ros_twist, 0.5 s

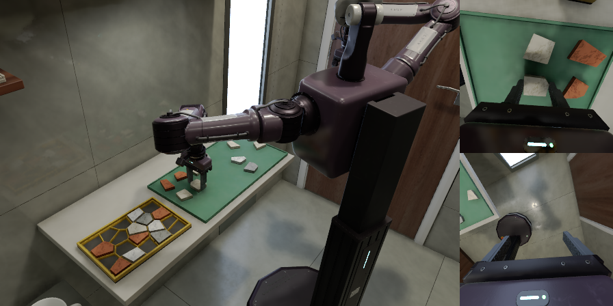R 355 -365 313, 0 0 -100, 0 -100 0, 110. L 376 325 31, 0 0 -100, 95 31 0, 52. Base. Camera -572 862 908, 67 -48 -56, -56 -82 3

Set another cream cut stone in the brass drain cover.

right_twist: {linear: {x: 0.000, y: 0.000, z: 0.000}, angular: {x: 0.00, y: 0.00, z: 0.00}}
right_gripper: {position: 0.110}
left_twist: {linear: {x: -0.003, y: 0.019, z: 0.049}, angular: {x: 0.00, y: 0.00, z: 0.15}}
left_gripper: {position: 0.044}
cmd_vel: {linear: {x: 0.000, y: 0.000}, angular: {z: 0.000}}
